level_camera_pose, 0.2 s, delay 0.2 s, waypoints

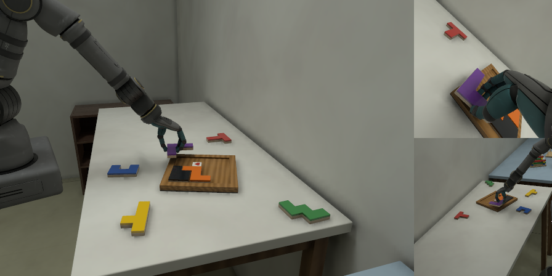R -109 350 845, 0 100 5, 99 -1 14, 23, tips 13 22 104, 18 57 105, 3 58 105. Base. Camera 1188, 0 35 94, 100 0 0
R473588461500600505599499514023t500500500i500500500m500500500 B500500500

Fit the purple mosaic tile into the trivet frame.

R479589457500600505600500497008t501512497i500492498m500496499
